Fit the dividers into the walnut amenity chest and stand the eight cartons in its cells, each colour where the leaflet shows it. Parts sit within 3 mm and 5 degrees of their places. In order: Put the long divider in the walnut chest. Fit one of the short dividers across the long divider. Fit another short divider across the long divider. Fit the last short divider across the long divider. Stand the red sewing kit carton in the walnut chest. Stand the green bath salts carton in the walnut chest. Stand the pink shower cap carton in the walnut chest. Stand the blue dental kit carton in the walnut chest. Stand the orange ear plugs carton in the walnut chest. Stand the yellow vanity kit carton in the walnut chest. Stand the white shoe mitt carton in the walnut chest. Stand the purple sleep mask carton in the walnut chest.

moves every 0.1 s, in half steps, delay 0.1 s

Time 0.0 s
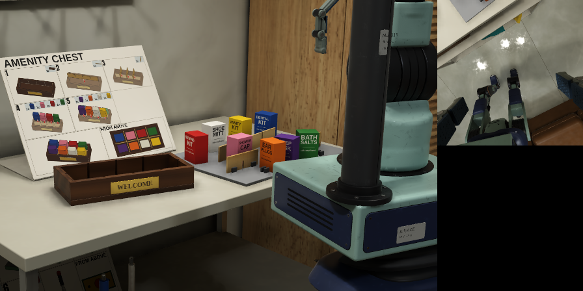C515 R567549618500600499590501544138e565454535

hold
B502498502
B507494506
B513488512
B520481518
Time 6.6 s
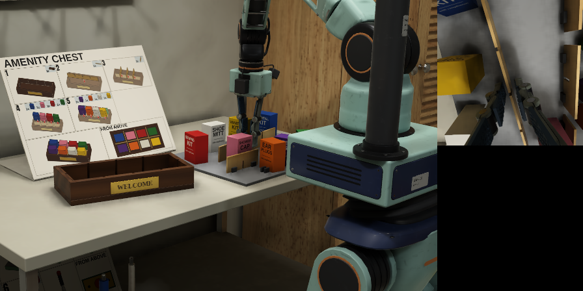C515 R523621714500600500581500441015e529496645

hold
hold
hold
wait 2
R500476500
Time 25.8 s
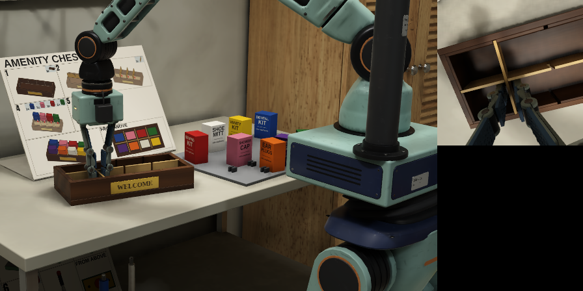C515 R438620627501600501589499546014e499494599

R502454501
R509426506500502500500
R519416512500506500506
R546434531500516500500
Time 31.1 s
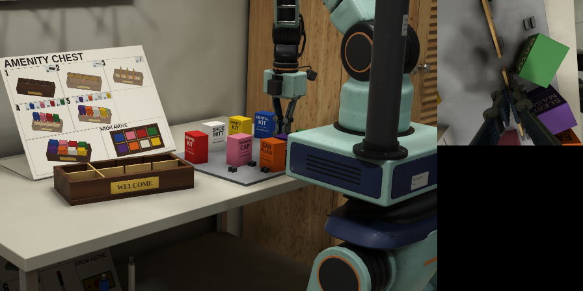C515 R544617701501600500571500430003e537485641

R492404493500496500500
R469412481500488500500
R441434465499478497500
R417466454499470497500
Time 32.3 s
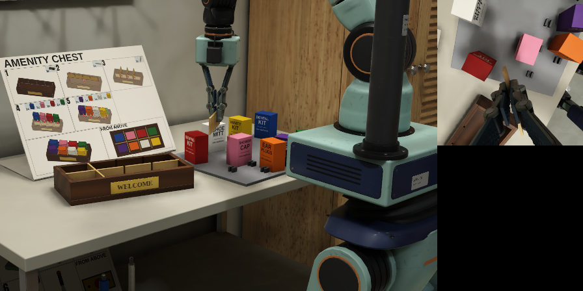C515 R499596674501600501598500481003e531470614

R406498445500464500500
R404500444500464500500
R404500444498464499500
R404500444499464502500
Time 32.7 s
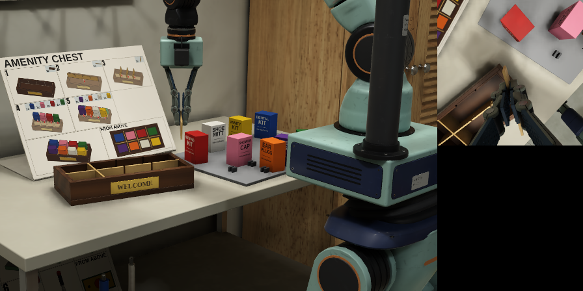C515 R478595662501600501600499509003e525472610

R405500442499464502500
R406502443499466502500
R410510449500468500500
R428530458500474500500
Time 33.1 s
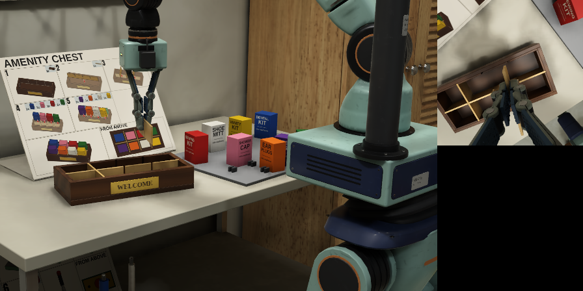C515 R457596650501600501594499535003e517476606

R449550471499482502500e459538494
R474554485499490502500e470532499
R489546496501496503500
R498526499
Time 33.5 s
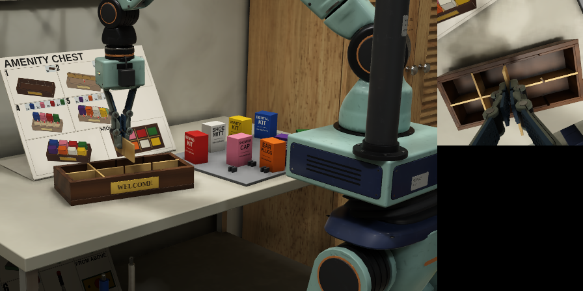C515 R448606644501600501589499546003e508485605

hold
hold
hold
hold
R500504500
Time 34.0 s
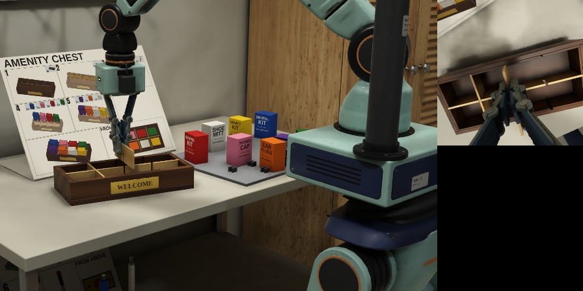C515 R448608644500600501589499546003e508486606

R500508500498500499500
R500510500
R500508500
R501506498
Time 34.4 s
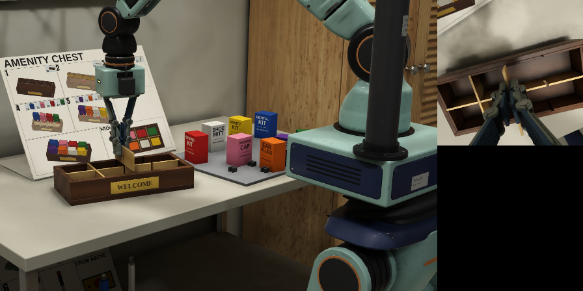C515 R448609644501600500589499546003e507487606

R501506498
R497506501
R497506501
R499504502
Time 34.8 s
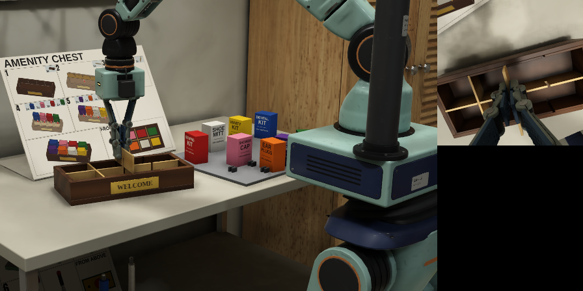C515 R448611644501600500589499546003e506487607

R503504503
R504504501
R503502499
R501502496
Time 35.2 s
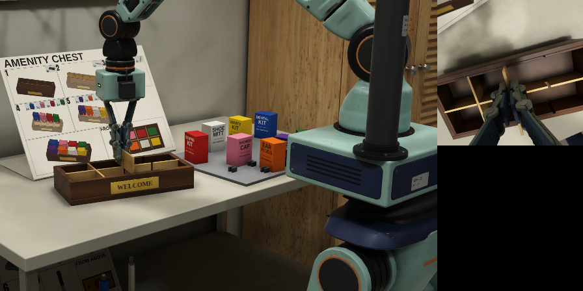C515 R448611644500600500589500546003e506487607

R500504496
R498508499
R499510502
R501510503
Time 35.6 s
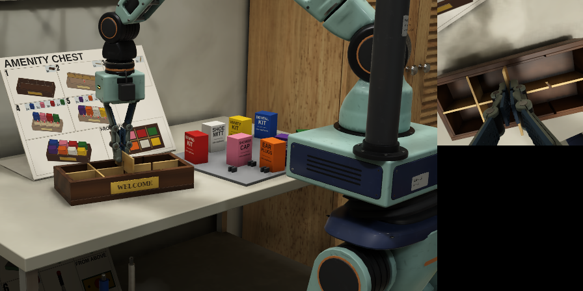C515 R448613644501600500589499546003e506488607

R500510500500500500500
R500510500
R500512500
R500510500
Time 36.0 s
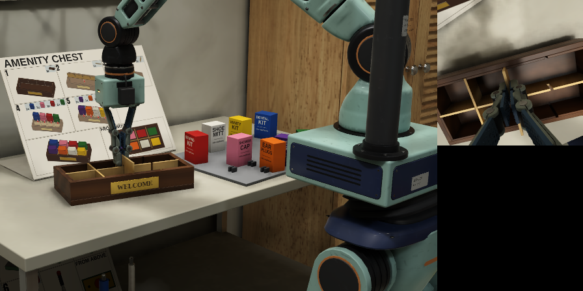C515 R448615644501600500589499546003e505489607

R500510500
R500510500
R500510500
R500510500
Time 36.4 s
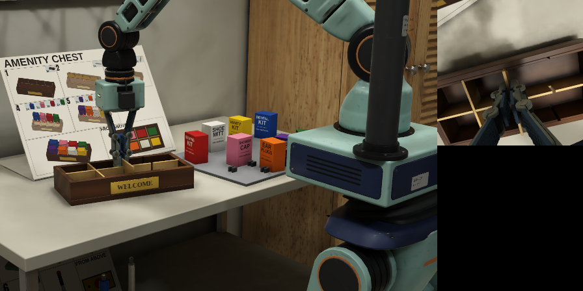C515 R448617644501600500589499546003e504491608

R500510500
R500512500
R500512500
R500510500
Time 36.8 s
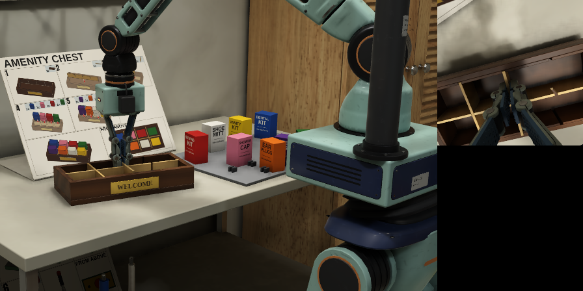C515 R448619644501600500589499546003e503492608

R500510500
hold
hold
R500500500
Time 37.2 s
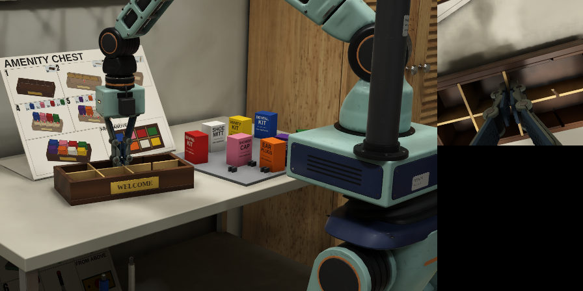C515 R448620644501600500589499546003e503492608

hold
hold
hold
R500502500500500500510
R500502500500500500508
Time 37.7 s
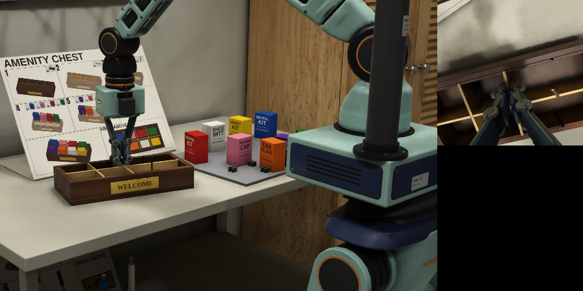C515 R448620644501600500589499546003e503492608

hold
hold
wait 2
R500476500
R502452501
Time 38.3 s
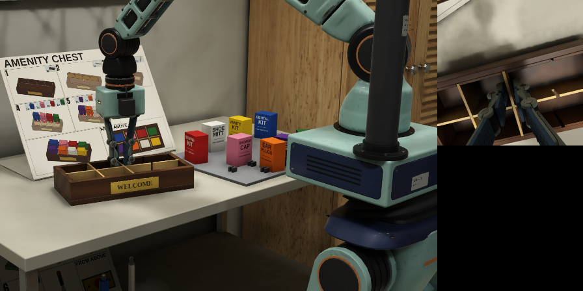C515 R448620644501600500589499546014e503492608

R509426506500504500500
R523416513501508498506
R549436533501514498500
R578468548498522499500
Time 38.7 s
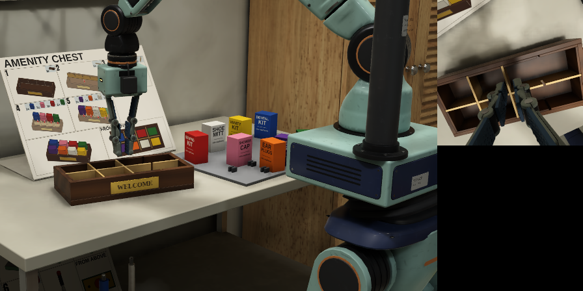C515 R450606646501600501590499543014e509484606

R590490560498528499500
R592496560500530500500
R593498559500530500500
R593498559500530500500
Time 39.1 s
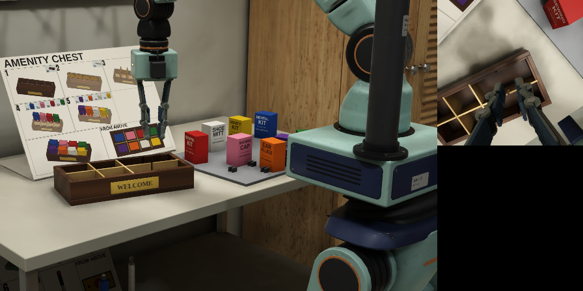C515 R468602657501600500597499525020e518477610

R592498560501530498500
R591498558499530497500
R591498558498530499500
R592498560500530500500
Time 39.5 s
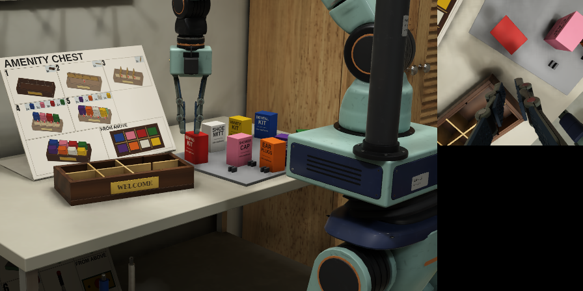C515 R488601670501600500600499503020e525474615

R592496560501530498500
R591496558501530498500
R591498558500530500500
R593498559500530500500
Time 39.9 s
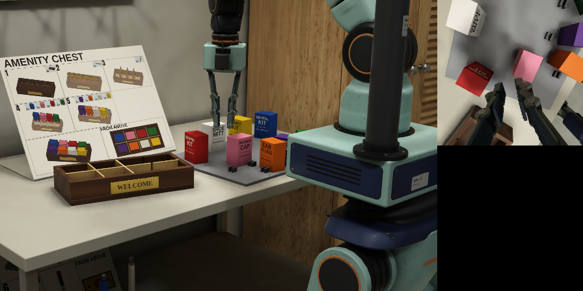C515 R508600683501600499598499479020e532473621

R592498560501530498500
R592498560501530498500
R593498559502530501500
R591498558502530501500
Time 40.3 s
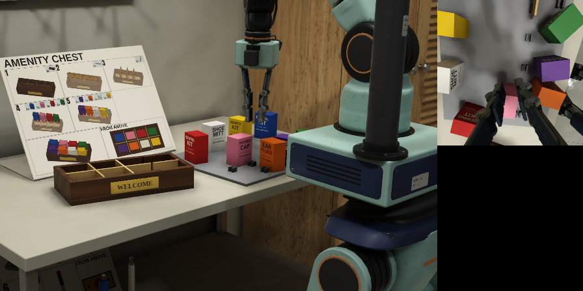C515 R528600696501600499591499458020e537475629

R593496559500530500500
R591498558500528500500
R588504555501526498500
R580512549501524498500e516530541
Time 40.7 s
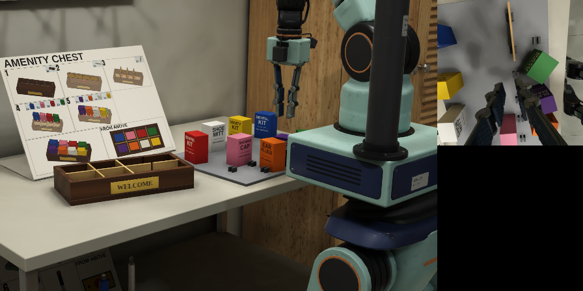C515 R548599709500600499579500439020e544478638

R549526533502516501500
R522534515
R505524504501502498500
hold
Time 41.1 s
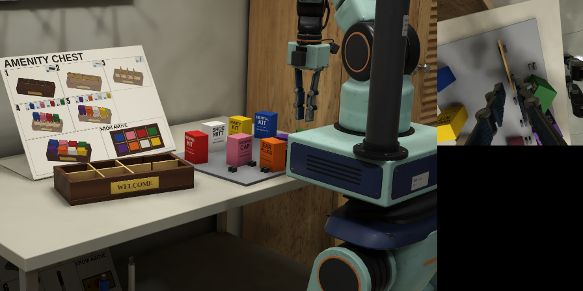C515 R559604716499600499571500430020e547484645

hold
hold
R500516500502500501500
R500534500
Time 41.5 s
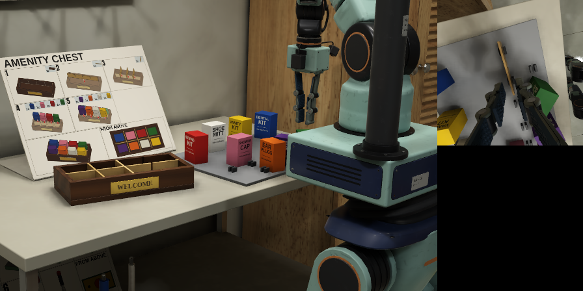C515 R559605716500600499571499429020e546485646

R500542500502498501500
R497542501
R497538501
R500534500
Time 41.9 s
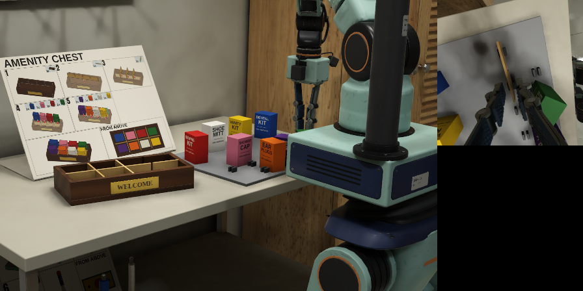C515 R559613716500600500571500430020e546488649

R500530500
R500526500
R500516500
hold
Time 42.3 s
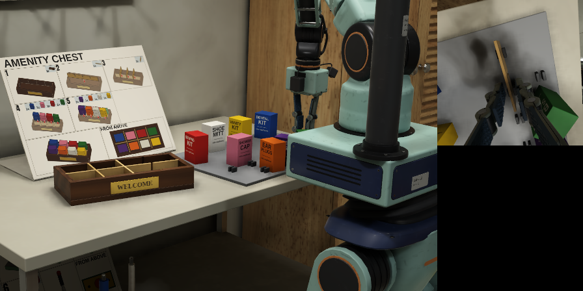C515 R559620716500600500571500430020e546492652

hold
R500498500500500500480
hold
hold
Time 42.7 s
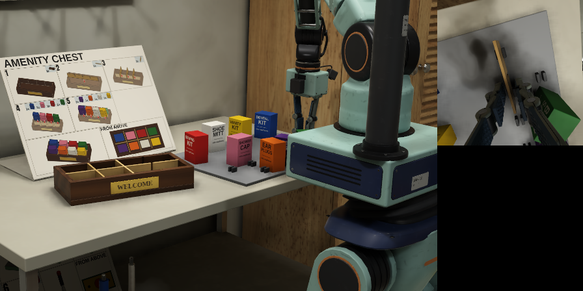C515 R559621716500600500571500430016e546492652

hold
hold
hold
hold
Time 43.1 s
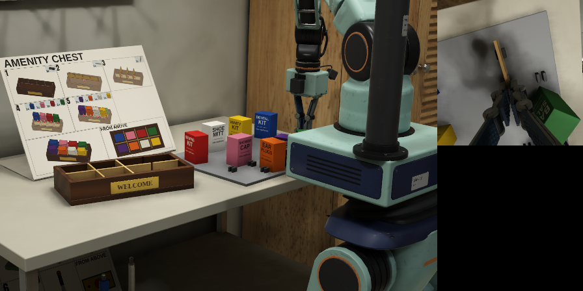C515 R559621716500600500571500430003e546492652

hold
R500476500
R500450500
R498422499
R493408495500498500500
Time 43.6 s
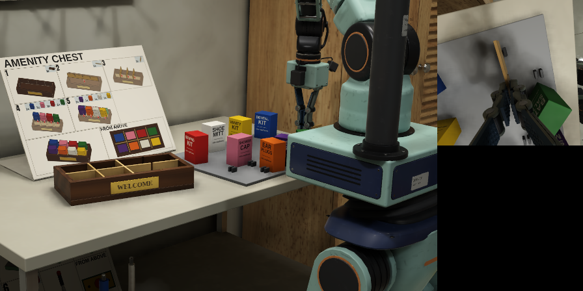C515 R559613716500600501571501430003e546489650

R476412480500490500500
R454430460498482499500
R431460447499476497500
R419486438498472499500
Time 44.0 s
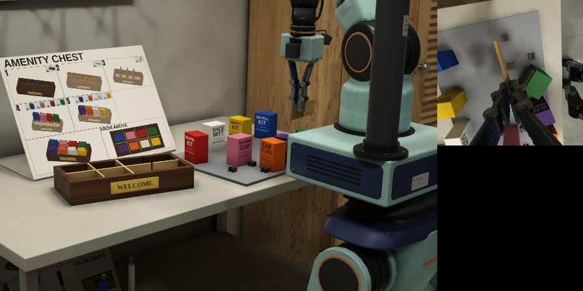C515 R552596710500600501578501437003e546478639

R415498434498468499500
R416498434498466499500
R415500434500466500500
R415500434500468500500
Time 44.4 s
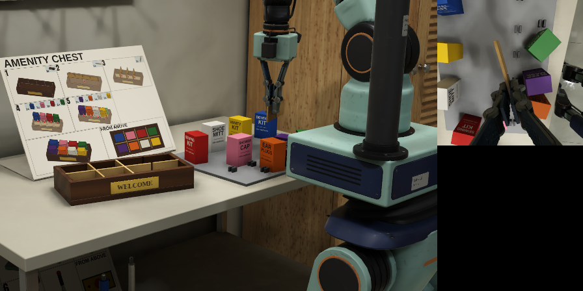C515 R534595696501600501590500457003e541472628

R415500434497468501500
R416498434497468501500
R416500434498466499500
R415498432500466500500
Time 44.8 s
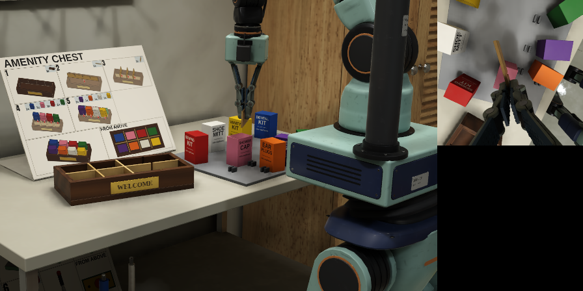C515 R516595682500600500598500481003e538469619

R415500432500466500500
R417500432497466501500
R416498434497468501500
R416498434500468500500
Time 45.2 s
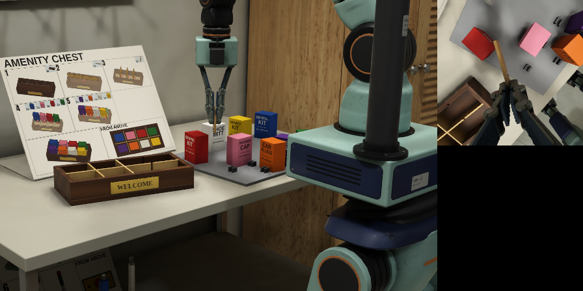C515 R498595667501600500600499506003e534467612

R415498432500468500500e471506469
R417500432500468500500
R416504434499468502500
R421512438499470502500
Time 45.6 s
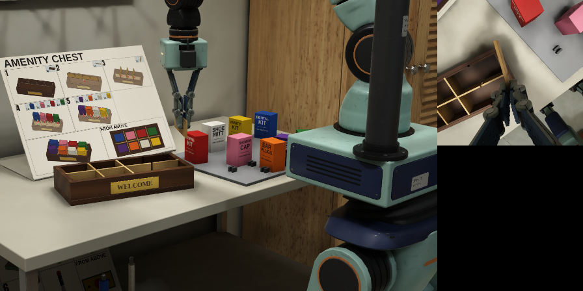C515 R480595652501600501595499530003e529468606

R439532452499478502500
R458550466500484500500
R477552482499492502500
R492544493
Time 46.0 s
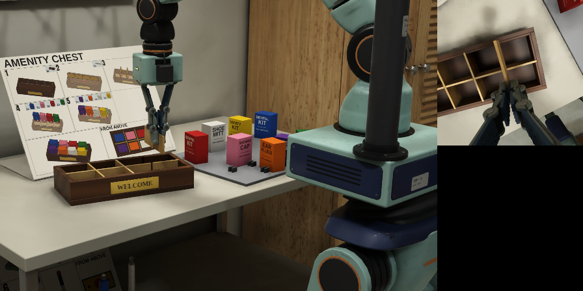C515 R468603643501600501589499545003e521473604

R500524500499500502500
hold
R500500500
hold
hold
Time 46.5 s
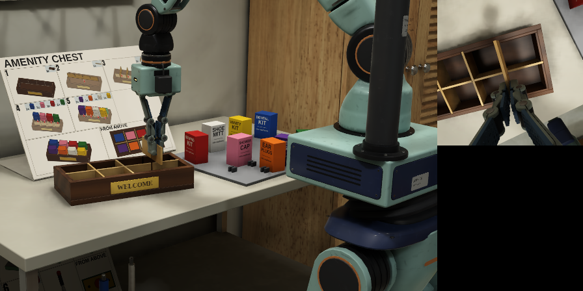C515 R467607642500600500589500545003e518476606

R500502500
R500506500501498498500
R500508500
R500508500
R500508500
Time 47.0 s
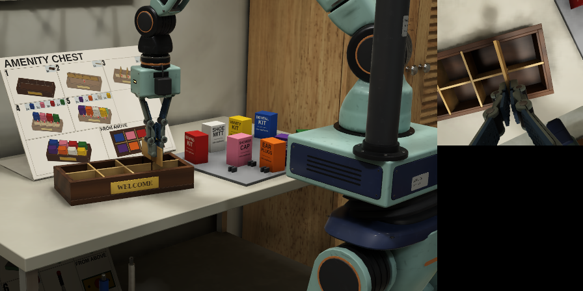C515 R467609642501600500589499546003e517476606

R500508500
R498506499
R497504501
R499504502
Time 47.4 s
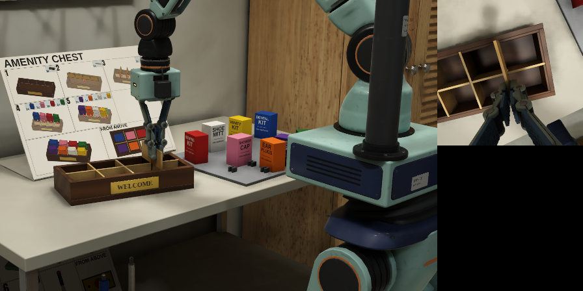C515 R467610642501600500589499546003e516477606

R503504503
R504504501
R503504497
R501504496
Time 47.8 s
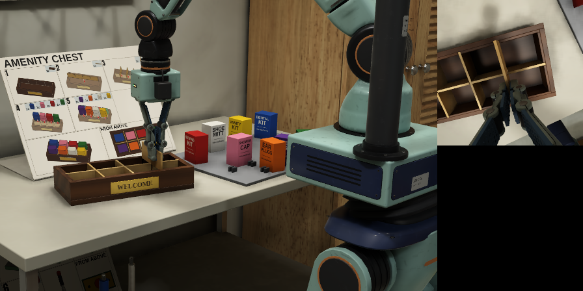C515 R467611642501600500589499546003e516477606

R499504497
R498506499
R500508500
R500510500
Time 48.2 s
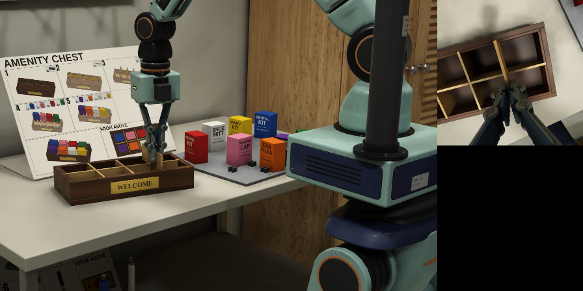C515 R467612642501600500589499546003e516478606

R499510502
R500510500
R500512500
R500512500
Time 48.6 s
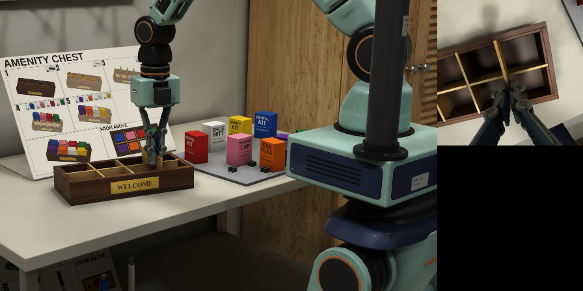C515 R467614642501600500589499546003e515479607

R500510500
R500510500
R500510500
R500510500
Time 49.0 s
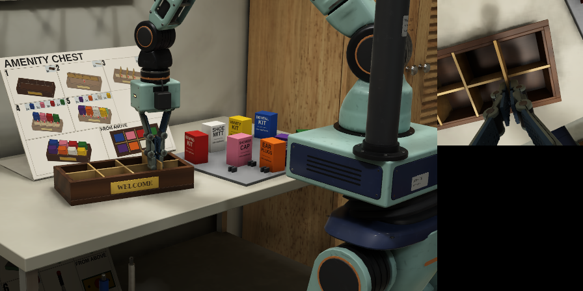C515 R467616642501600500589499546003e514480607

R502510501
R502510501
R500510500
R500512500
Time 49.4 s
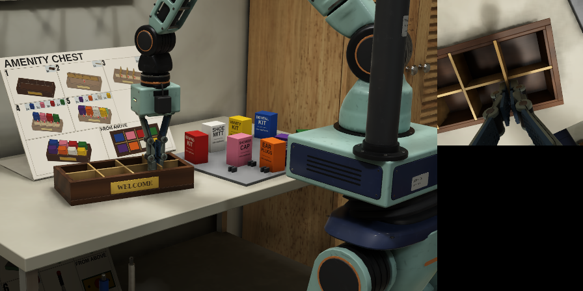C515 R467618642501600500589499546003e513481608

R500510500
R500506500
hold
hold
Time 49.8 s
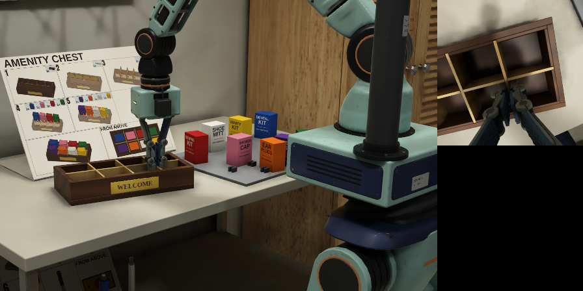C515 R467620642501600500589499546003e512482609

R500500500
hold
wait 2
R500500500500500500510
R500500500500500500508
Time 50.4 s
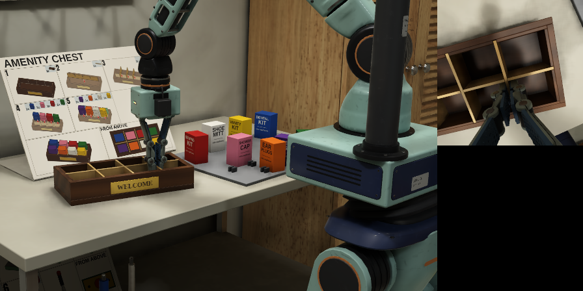C515 R467620642501600500589499546003e512482608

hold
hold
hold
hold
R500482500
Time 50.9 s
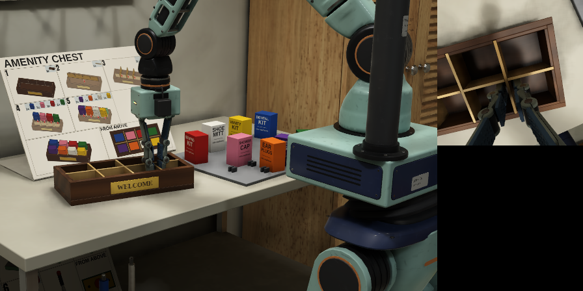C515 R467620642501600500589499546014e512482608

R501460503
R510442519500498500500
R519438538500498500540
R530452564500498500540
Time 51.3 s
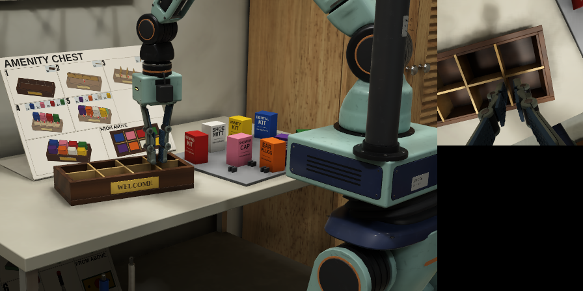C515 R469611645501600501588499547014e516478607

R538474582498496499540
R542486590498496499532
R542486590500496500500
R542484590502494501500
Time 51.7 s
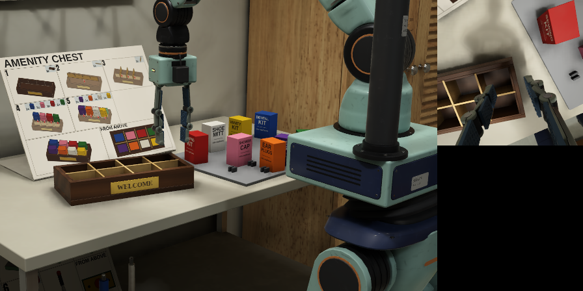C515 R477605662501600500587500549056e522476614

R542484590
R541486587500496500500
R537488579500496500500
R530490559
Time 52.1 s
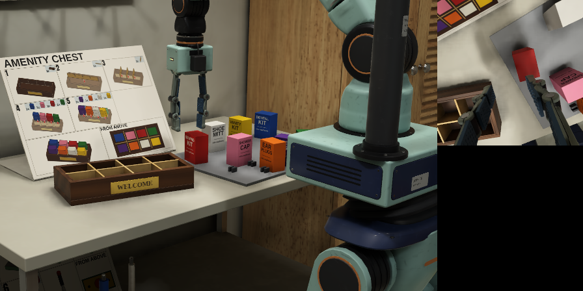C515 R485601681500600499585500552056e527478624

R520492540
R509496521
hold
hold
